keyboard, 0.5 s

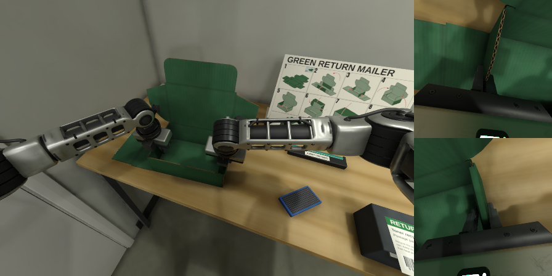R 63 459 336, 9 93 37, 96 1 -28, 22. L -165 479 388, 6 98 20, 96 0 -28, 3. Base. Head 1 47. Camera 1348, 0 73 68, 100 0 0

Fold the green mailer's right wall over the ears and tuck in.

R> x22 L> x3
